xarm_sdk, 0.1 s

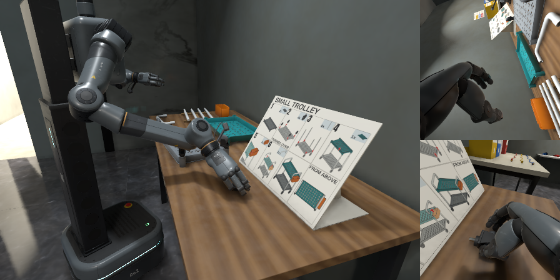R 200 -707 21, 44 -23 -87, -45 -89 1, 45, tips 17 17 124, 26 75 125, 6 80 125, -13 40 67. L 469 164 245, 90 -31 -31, 22 93 -29, 61, tips 17 -8 123, 27 -85 125, 6 -86 125, -13 -40 66. Base. Camera -319 -1105 413, 65 68 -35, 72 -69 0
right.set_servo_cartesian([199.7, -707.2, 21.3, 179.1, -29.9, -26.1])
right.set_gripper_position(396)
right.move_thumb(16.8, 16.6, 123.8)
right.move_index(26.1, 75.5, 124.9)
right.move_middle(5.6, 80.2, 124.7)
right.move_ring(-13.1, 40.3, 67.2)
left.set_servo_cartesian([469.0, 163.7, 244.6, -137.8, 64.9, -153.8])
left.set_gripper_position(543)
left.move_thumb(16.8, -7.9, 123.5)
left.move_index(27.1, -85.4, 124.8)
left.move_middle(5.6, -86.0, 124.5)
left.move_ring(-13.1, -39.8, 66.2)
base.move(0.0, 0.0, 0.0)

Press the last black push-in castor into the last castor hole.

right.set_servo_cartesian([199.7, -705.5, 16.6, 180.0, -29.8, -26.7])
right.set_gripper_position(319)
right.move_thumb(16.8, 20.6, 123.8)
right.move_index(25.1, 69.4, 124.9)
right.move_middle(5.6, 75.2, 124.7)
right.move_ring(-13.1, 40.1, 67.6)
left.set_servo_cartesian([469.4, 163.0, 244.6, -137.9, 64.9, -153.9])
left.set_gripper_position(545)
left.move_thumb(16.8, -7.6, 123.5)
left.move_index(26.8, -84.7, 124.8)
left.move_middle(5.6, -86.2, 124.5)
left.move_ring(-13.2, -39.9, 66.1)
